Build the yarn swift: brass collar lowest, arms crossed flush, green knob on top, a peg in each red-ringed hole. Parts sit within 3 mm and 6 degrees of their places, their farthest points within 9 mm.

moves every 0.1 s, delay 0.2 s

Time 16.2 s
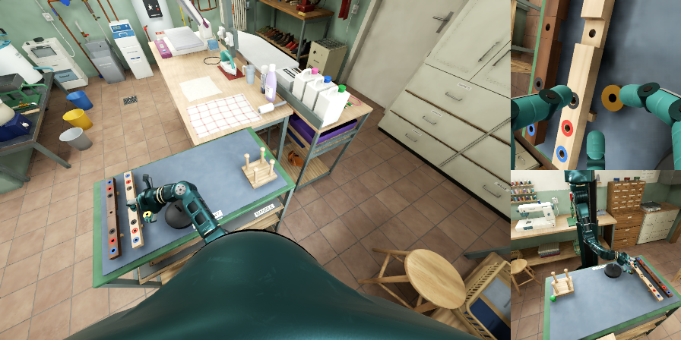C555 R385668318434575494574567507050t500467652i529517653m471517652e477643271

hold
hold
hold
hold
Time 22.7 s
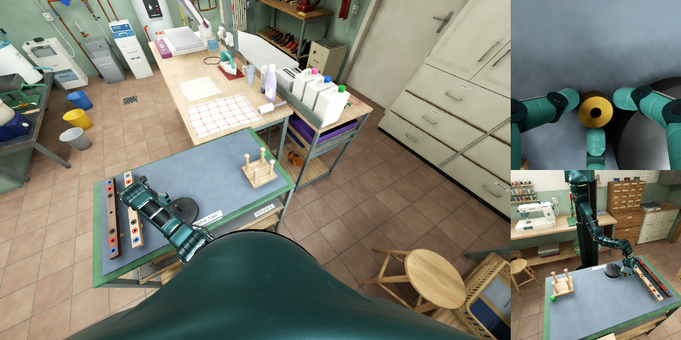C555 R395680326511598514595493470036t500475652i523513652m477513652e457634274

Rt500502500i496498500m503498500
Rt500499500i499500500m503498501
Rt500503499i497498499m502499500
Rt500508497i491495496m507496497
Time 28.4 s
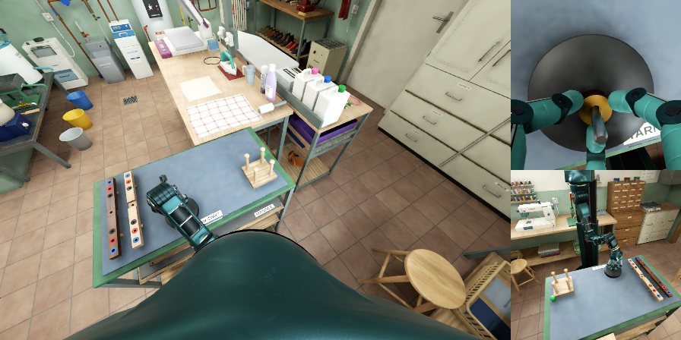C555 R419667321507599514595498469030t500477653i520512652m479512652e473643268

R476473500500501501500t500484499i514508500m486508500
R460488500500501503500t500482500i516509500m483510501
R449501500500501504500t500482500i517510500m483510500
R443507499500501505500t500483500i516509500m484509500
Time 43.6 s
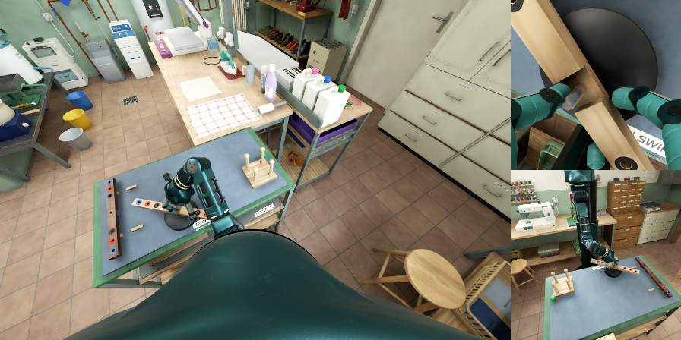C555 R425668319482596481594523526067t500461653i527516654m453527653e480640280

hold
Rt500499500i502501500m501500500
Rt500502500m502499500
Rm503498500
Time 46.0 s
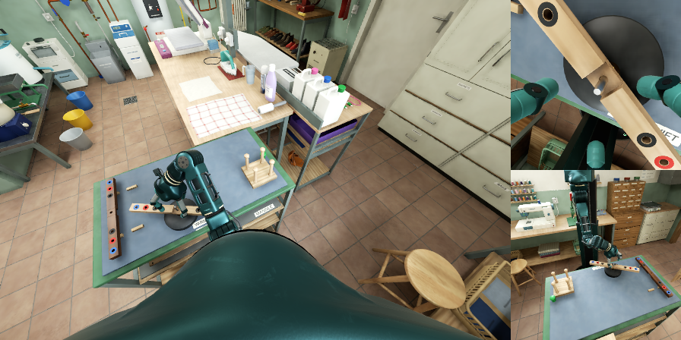C555 R417656317483597484594521528082t500452653i544525653m458524652e472636283

R442503488509496498500
R443504488509496498500
R443505489509497498500
R443506489509497499500
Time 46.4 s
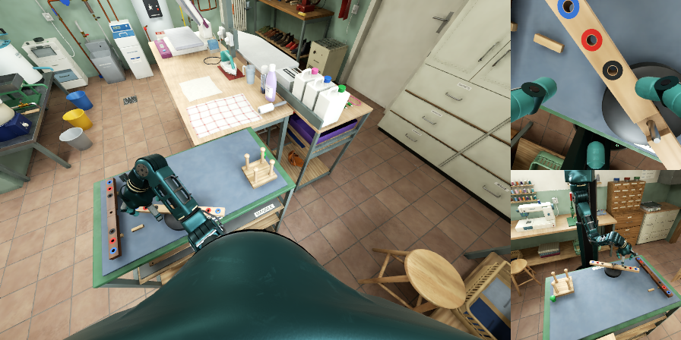C555 R394656313487599494592514535081t500451652i542524652m458524653e458631281

R443508489509496499500
R444510489509496499500
R448512490508496499500
R455515491508497499500
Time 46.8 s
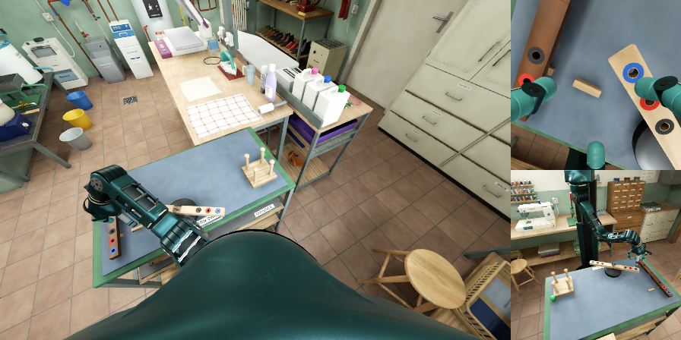C555 R370659309491599506591506542081t500451652i542524653m458524653e443621278

R471516495506498500500
R485514498503499500500
R496509500
hold
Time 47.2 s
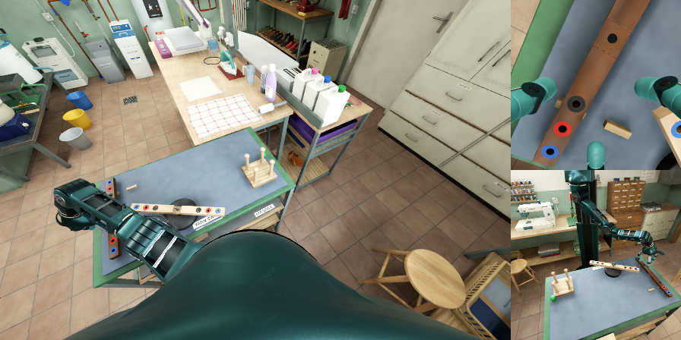C555 R355665306493599515589500545081t500451652i542524653m458524653e434611276

R501501501
hold
hold
hold
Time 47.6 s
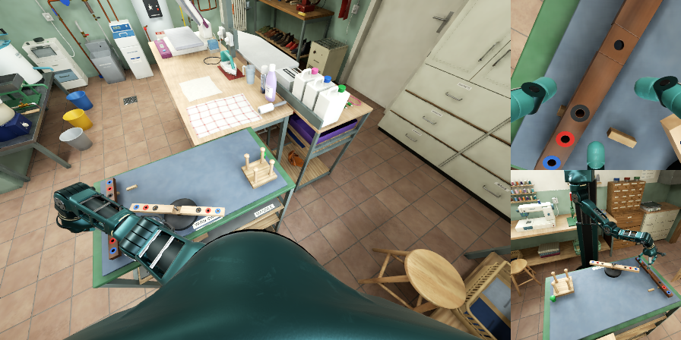C555 R354666306493599515589500545081t500451652i542524653m458524653e433611276

hold
hold
hold
R500500501
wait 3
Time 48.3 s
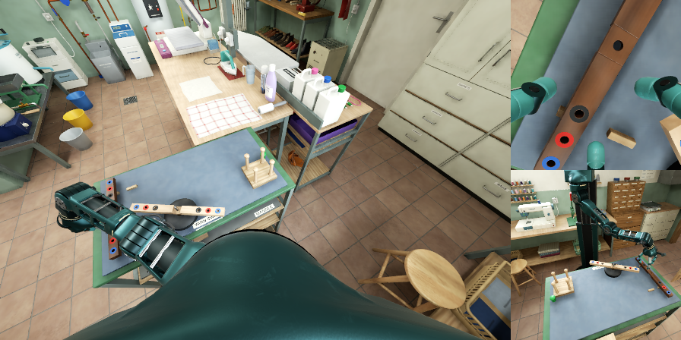C555 R354666306492599515589500545081t500451652i542524653m458524653e433611276

R501504500t500505500i496497500m504497500
R501510499501499500500
R501519499t500505500m504497500
R500523499t500501500i499500500m501500500
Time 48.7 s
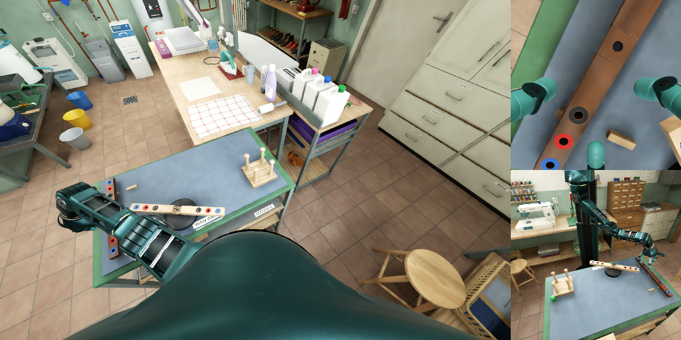C555 R354668306492599515589500546074t500455653i539523653m460523653e433611276

R500521500t500507499i491495498m509495498
R500514500500500501500t500502500i498499500m502499500
R501507500t500507499i492495499m508495499
R501502500t500499501i502501501m498501501
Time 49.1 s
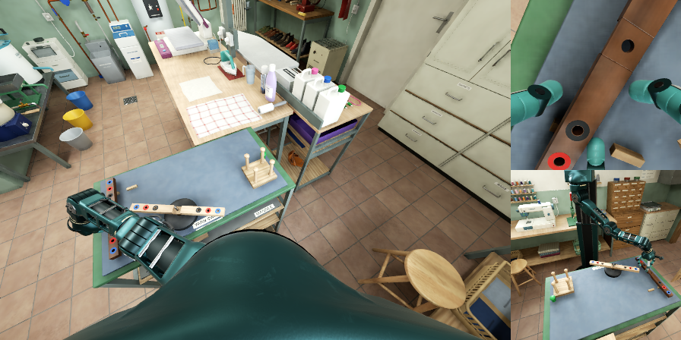C555 R354676306492598516589500546062t500460652i534519652m466519652e433611276

Rt500499500
hold
Rt500512500i497498500m504498500
Rt500508503
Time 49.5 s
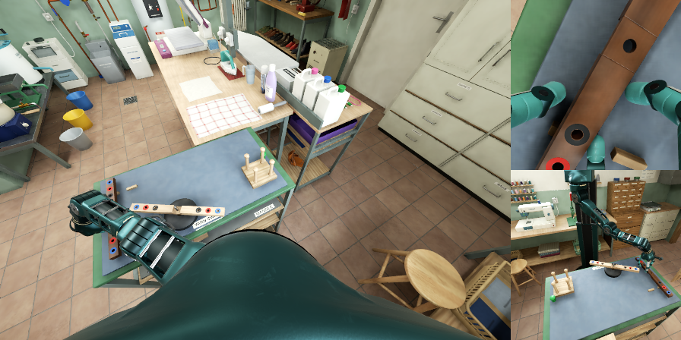C555 R354677306492598516589500546065t500459652i535520653m465520653e433611276

Rt500508503
Rt500509502
Rt500512500
Rt500514499
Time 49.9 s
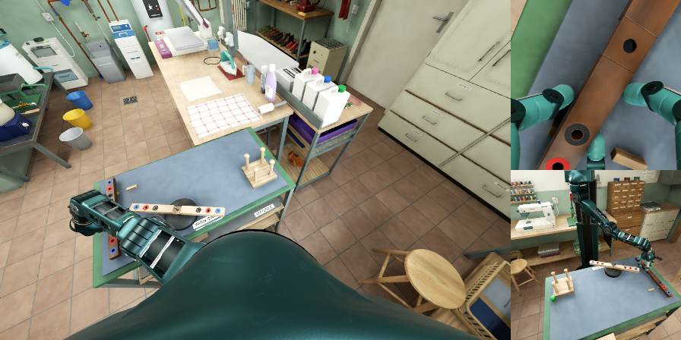C555 R354677306492598516589500546051t500470655i531518652m469518653e433611276

Rt500515498i499499500
Rt500517496i498499500m502499500
Rt500518495i496498500m503498499
Ri495497499m504498499
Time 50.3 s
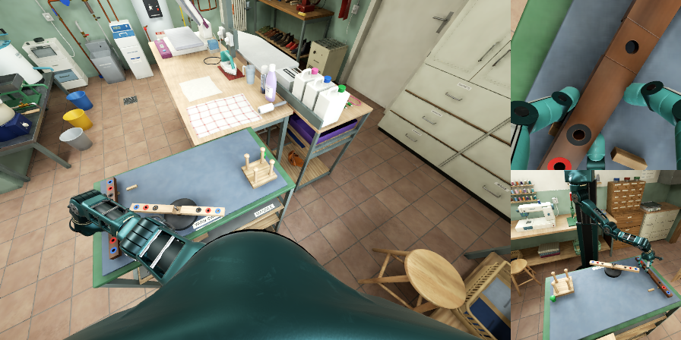C555 R354677306491598516589500546049t500475657i532518653m468518653e433611276

Rt500517494i493496499m506497498
Ri492495498m507496498
hold
R500501500
R500496500
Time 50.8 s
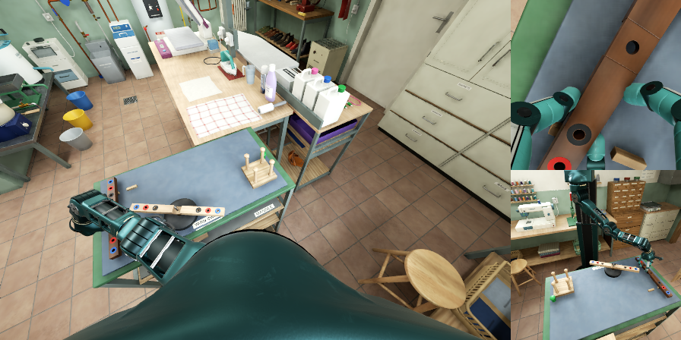C555 R354676306491598516589500546048t500475657i531518653m469518653e433611276

R501490500
R509479499500504500500
R519470498500508500500
R530463497500512500500
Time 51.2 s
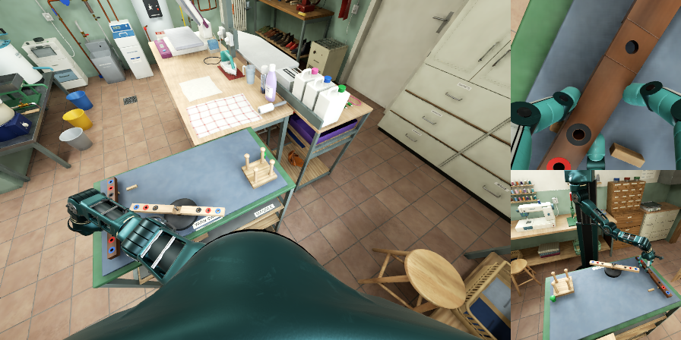C555 R357671306492598516590500543048t500475657i531518653m469518652e436614275

R538461496500514500500
R546467495501516500500
R551474494501517500500
R555482494500517499500
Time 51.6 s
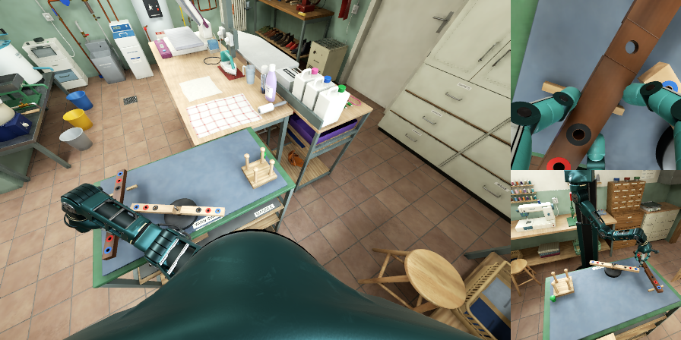C555 R370658304494598517596501527048t500475657i531518653m469518652e445626271

R557487494500517499500
R558490493500517499500
R559491493500517499500
R556492494500516499500
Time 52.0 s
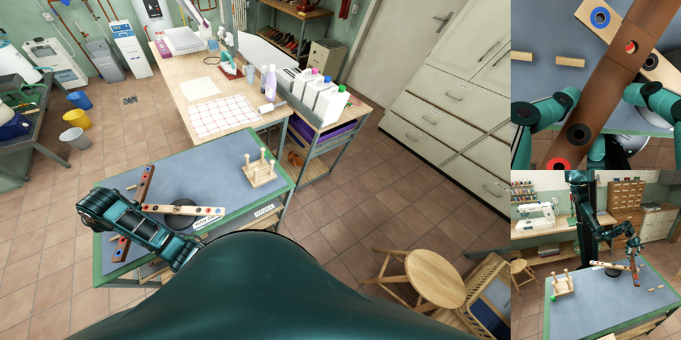C555 R396652301499598518600501500048t500475657i531518653m469518652e457636267

R551493495501515499500
R537498497501511499500
R522504498500507499500
R509506499500504499500
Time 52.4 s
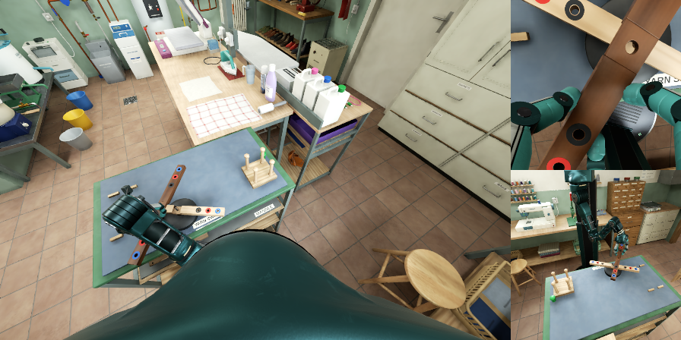C555 R414650299502598518598501482048t500475657i531518653m469518652e467642263

hold
R500500500
hold
hold
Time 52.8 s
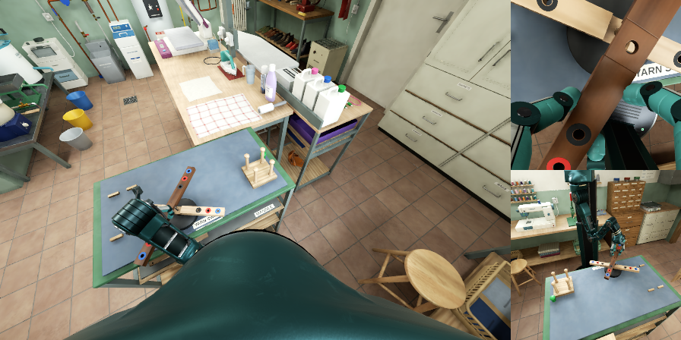C555 R416651298503598518598500480048t500475657i531518653m469518652e470643262

R501501501501499500500
R502504503501497501500
R504508505501495502500
R505510507502493503500
R506511508502492503500
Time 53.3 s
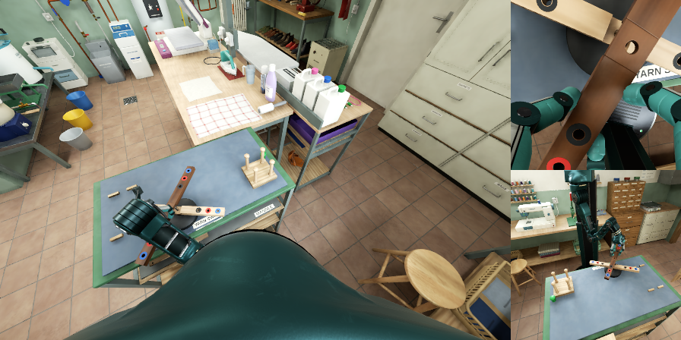C555 R417653300501598518599502483048t500475657i531518653m469518652e472644261

R506512508502492503500
R504512506502494502500
R502512503501496501500
R501510501
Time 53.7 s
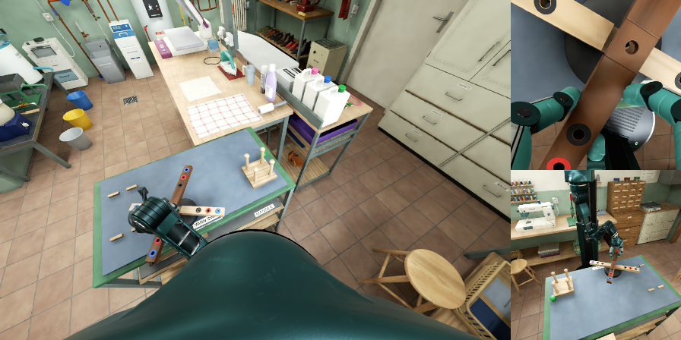C555 R419658303496598521600506494048t500475657i531518653m469518652e478646259

R500507500
R500504500
R500502500
hold
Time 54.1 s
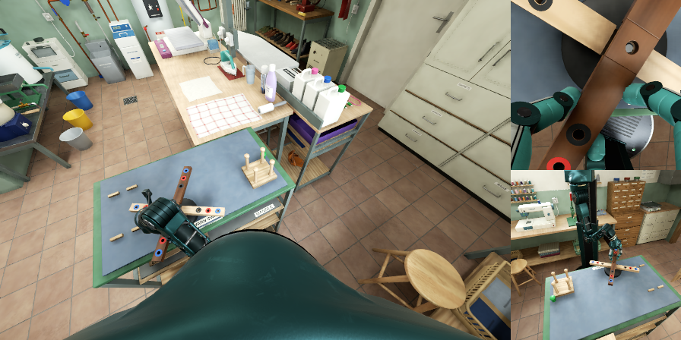C555 R419661303495598521600506495048t500475657i531518653m469518652e480647258

hold
R500503500
R500508500
R501512500
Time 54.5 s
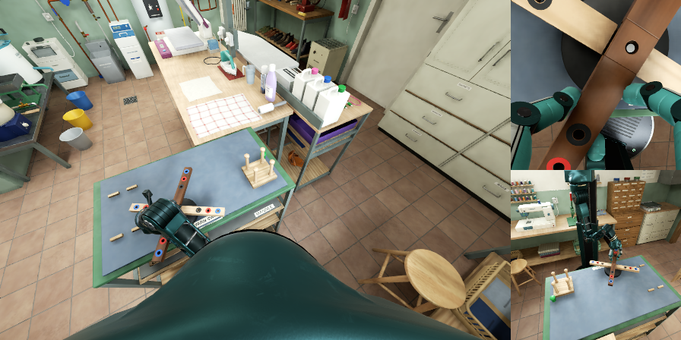C555 R419662303495598521600506495048t500475657i531518653m469518652e480647258

R500512500
R500510500
R500508500
R500507500
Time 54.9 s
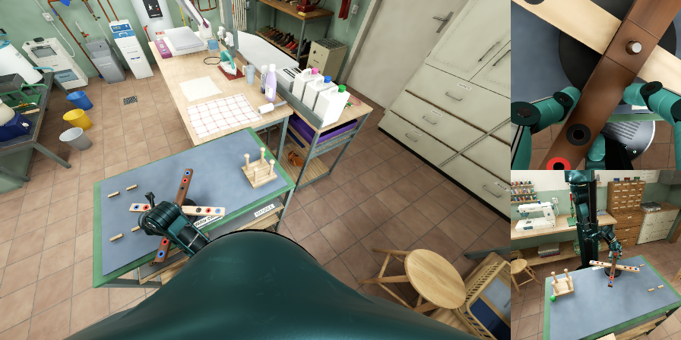C555 R419667303495598521600506495048t500475657i531518653m469518652e482648257

hold
hold
hold
R500502500498500500500
R500500501497500500500
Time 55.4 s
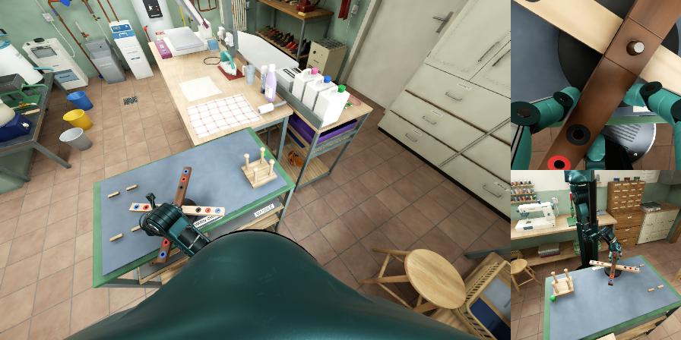C555 R418667303495597522600507495048t500475657i530518652m469518652e483648256

R500499501496500500500
R500498501496500500500
R501497501496500500500
R501496501496500500500
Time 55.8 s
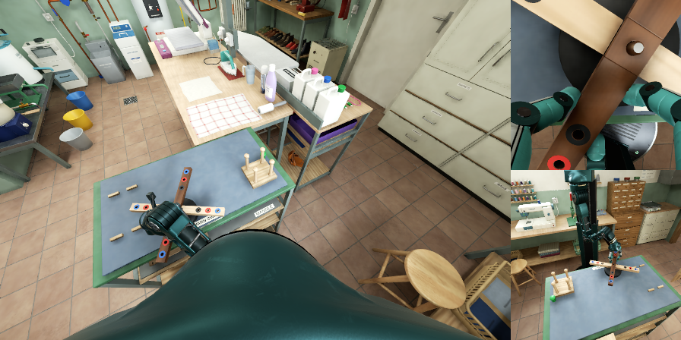C555 R419667303494598519600507495048t500475657i530518653m469518652e482647257

R500496501496500500500
R500496501497500500500
hold
hold
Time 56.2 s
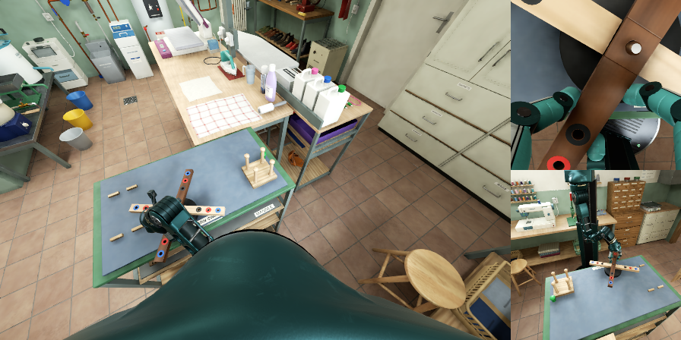C555 R419665303494599513600507495048t500475657i530518653m469518652e481647259

R500499500
hold
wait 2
R500500500501499501500
hold
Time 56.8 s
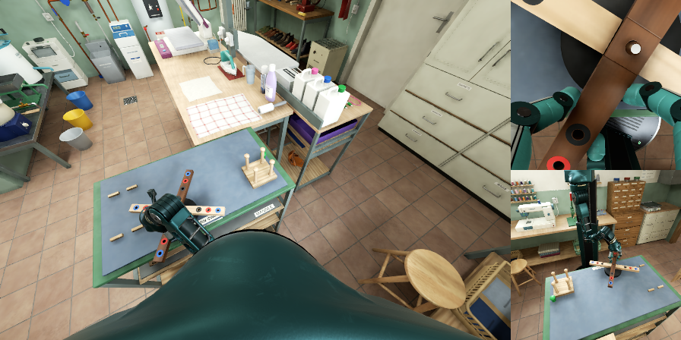C555 R419665303494599512600507495048t500475657i531518653m469518652e481647259

R501500500502499501500
R501500500
R501501500502500501500
R500501500502500501500
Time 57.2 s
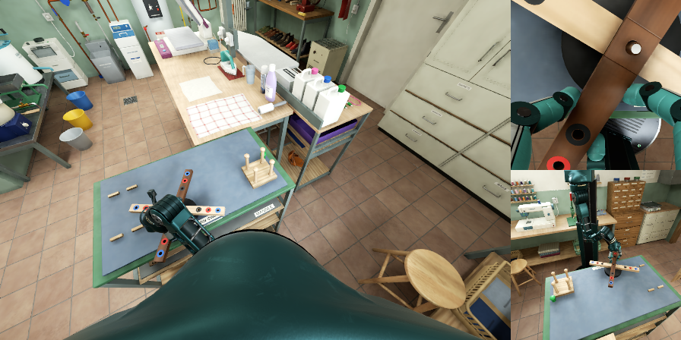C555 R419665303492599514600508496048t500475657i530518653m469518652e482647258

hold
R500500500
R501500499
R501501500
R501501500
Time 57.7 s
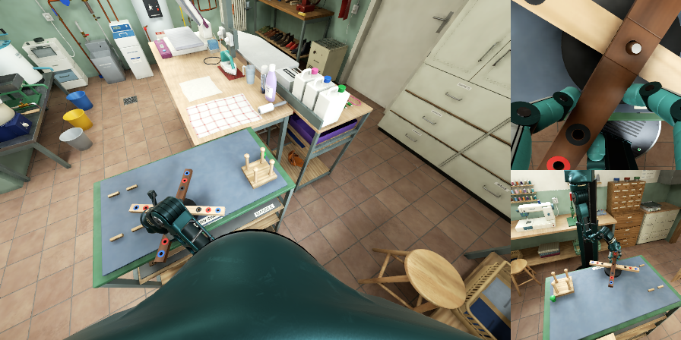C555 R419666303491598516600509496048t500475657i531518653m469518652e483647257

hold
R500501501
R500503501
R500504500
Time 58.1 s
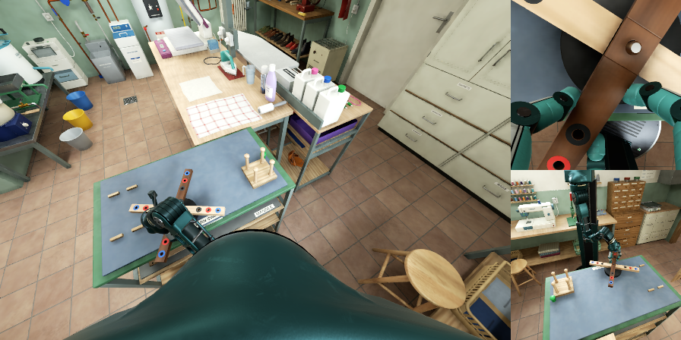C555 R419666303491598516600509496048t500475657i530518653m469518652e483647257

R500506500
R500507500
R500506500
hold
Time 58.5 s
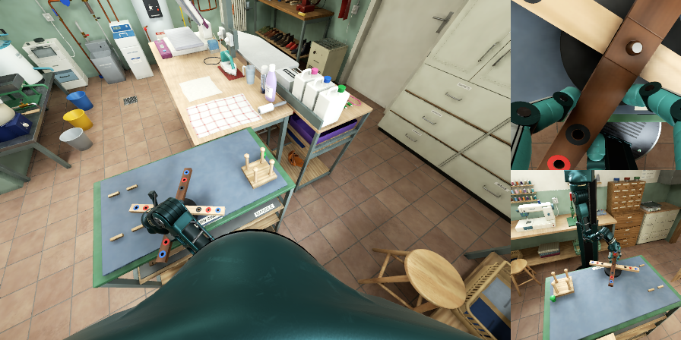C555 R419667303491598517599510496047t500475657i530517652m469518652e484648257

hold
R501502500498500499500
R501500500496500500500
R500498501495500500500
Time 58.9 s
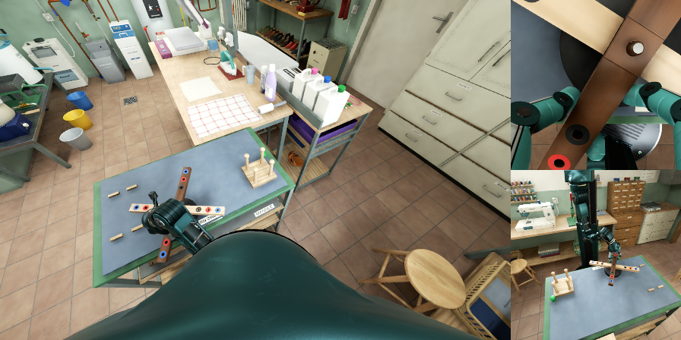C555 R419667303491598517599510496047t500475657i530517652m469518652e484648257

R500496501495500500500
R500495501496500500500
R500495501497500500500
R500496501498500500500
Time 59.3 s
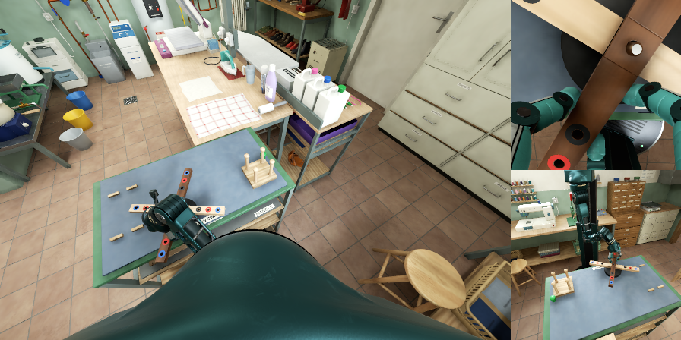C555 R419666303491599510599510496047t500475657i530517653m469518652e482647259

hold
hold
hold
R500500500501500501500
hold
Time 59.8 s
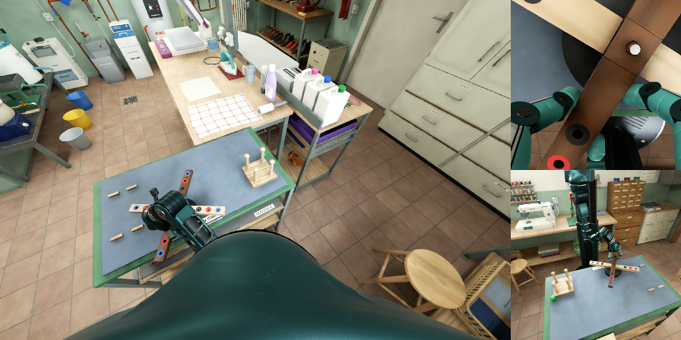C555 R419665303491599508599510496047t500475657i530517653m469518652e482647260

R500500500502500500500
R500500500502500500500
R500501500
R500501500502500501500
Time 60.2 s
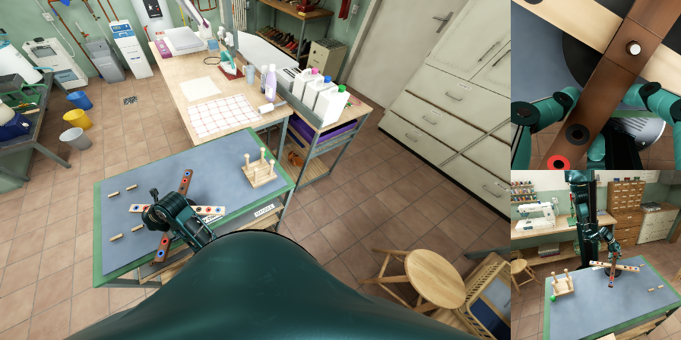C555 R419665303490599510599510496047t500475657i530517653m469518652e482647259

hold
hold
R501500500
R501501500
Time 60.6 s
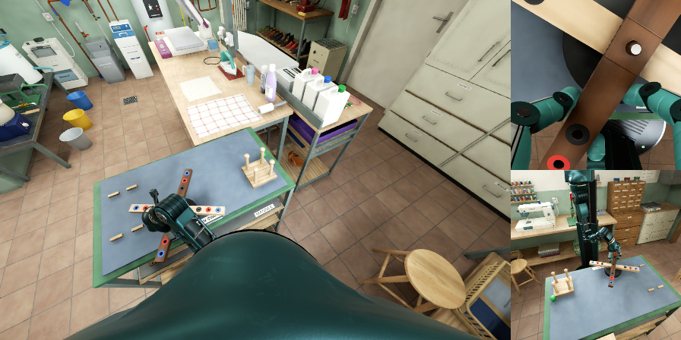C555 R419666303489599512599511496047t500475657i530517653m469518652e483647258

hold
R501501501
R500501501
hold
R499502500
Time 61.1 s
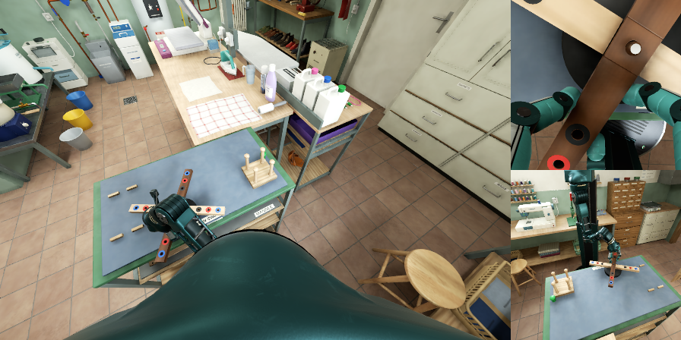C555 R419666303489599512599511496047t500475657i530517653m469518652e483647258

R500504500
R501505500
R501505500
R500503500
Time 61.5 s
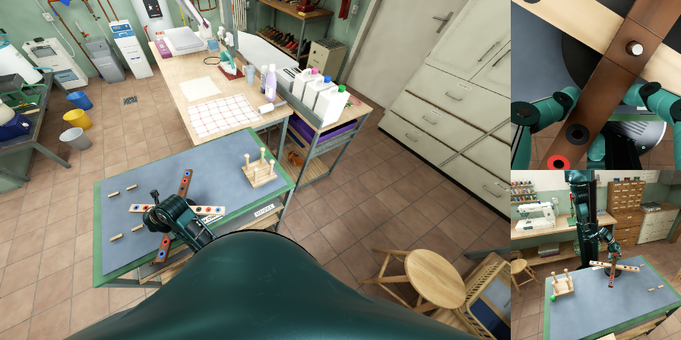C555 R419667303489599512599511496047t500475657i530517653m469518652e484648257

hold
hold
R501500500t500513496i500500499m501500500
R502499500t500504499i500500499
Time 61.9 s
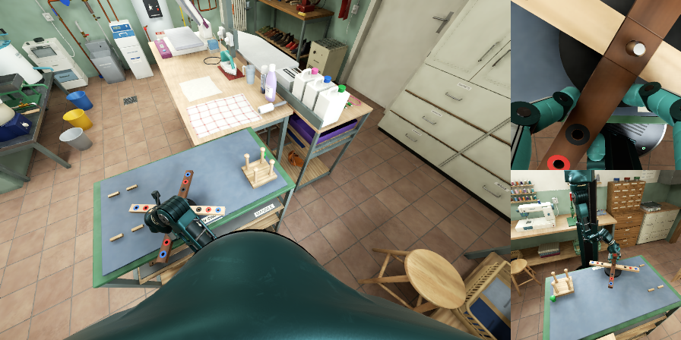C555 R419669303489599512599511496048t500475657i530517653m469518652e484648257

R503497500t500499500i501500500m499500500
R503492500t500499500
R503482501t500499499i502501500m498501500
R504471503500501500500t500499499i502501500m497501500
R511465512499505500500t500497498i505503500m495503500
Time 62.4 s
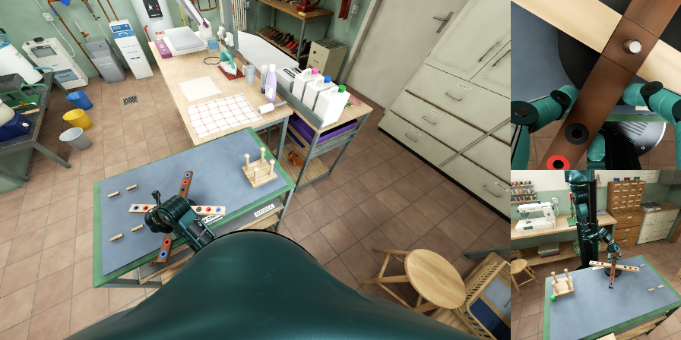C555 R420665303489599512599511496052t500471658i531518653m468519652e484647258

R520465523497510499500t500490497i509505500m491505500
R528467531496514499500t500490496i507504500m493504500
R532470535496516499500t500494497i503502500m496502500
R534474537496517500500t500499498i499499500m501500500
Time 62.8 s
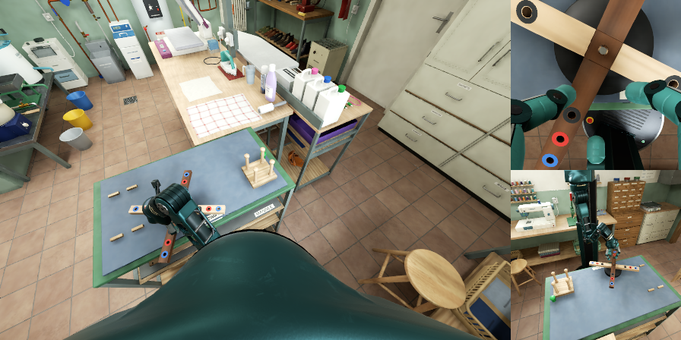C555 R428651311491599510598511484068t500464655i538522653m461523653e479644268

R535477538497517499500i497498500m503498500
R535480539497516499500i496498500m504498500
R536484540496516499500t500501500i496497500m504498500
R537487541496517499500i495497500m504498500
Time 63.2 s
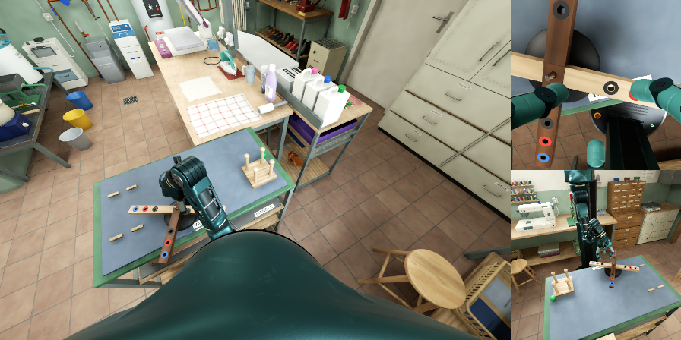C555 R442641326493599507591509461066t500463653i537521653m462522653e479639281

R537490541496517499500m504498500
R537492541497516499500m504497500
R538493541497516499500
R538495541497516499500
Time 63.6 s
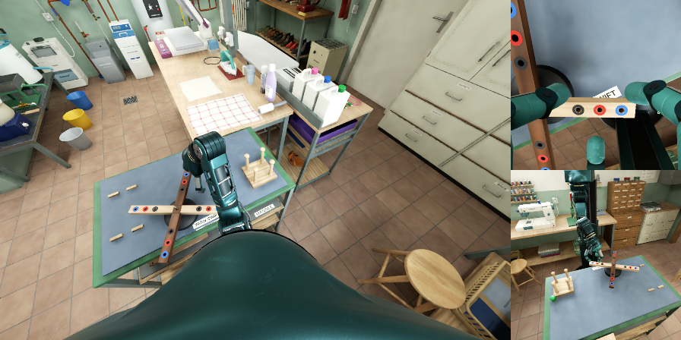C555 R458637343495600502580506440059t500464653i532519653m466519653e485633293

R538497542497517500500
R538499542497517500500
R538501541497516499500
R538505541497516499500
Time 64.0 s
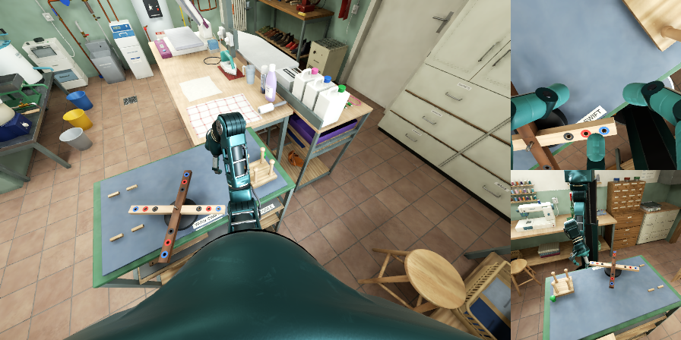C555 R474635360495600498563502422057t500464653i532518653m468518653e492627303

R538507541497517499500
R537510541497517499500
R537512541497517499500
R536515541497516499500
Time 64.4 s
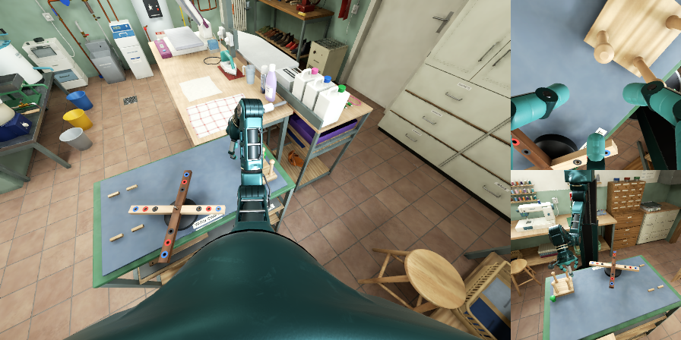C555 R490638376495600493543496410057t500464653i532518653m468518653e499619311

R536516540498516499500
R533517537498515499500
R529517532498514500500
R520513523499510500500
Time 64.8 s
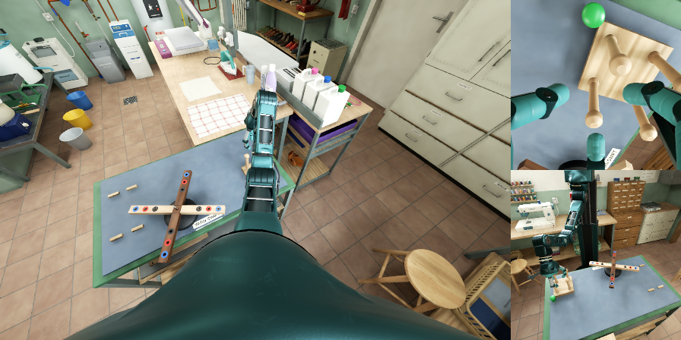C555 R505644392493599489522491403057t500464653i532518653m468518653e506606319

R512509515500506499500
R504504507501503499500
R501501503
hold
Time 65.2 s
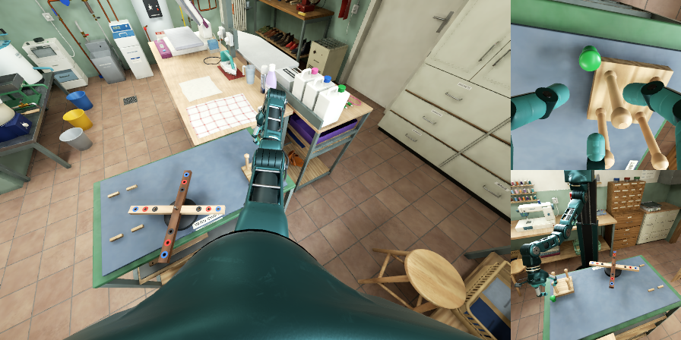C555 R511648399492599488511489401057t500464653i532518653m468518653e508597323

hold
R499501500
R499505500e499506500
R499513500e500513500
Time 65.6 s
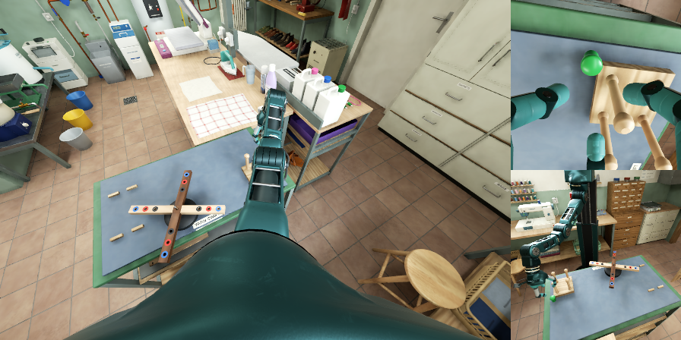C555 R511648399492599489511489401057t500464653i532518653m468518653e508597323

R500521500e500520500
R500526500e500523500
R500527500e500523500
R500523500e500521500
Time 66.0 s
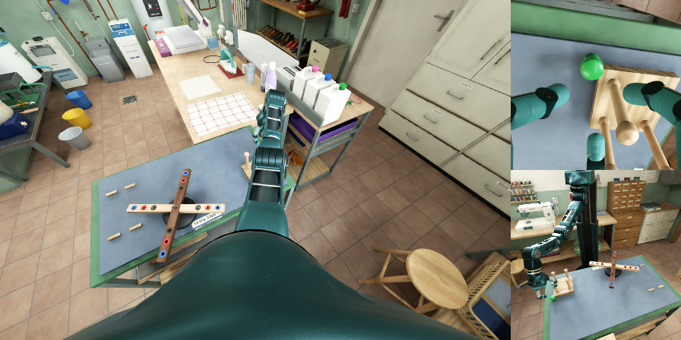C555 R511649399492599489511489401057t500464653i532518653m468518653e508598323

R500520500e500521500
R500518500e500521500
R500512500e500518501
hold
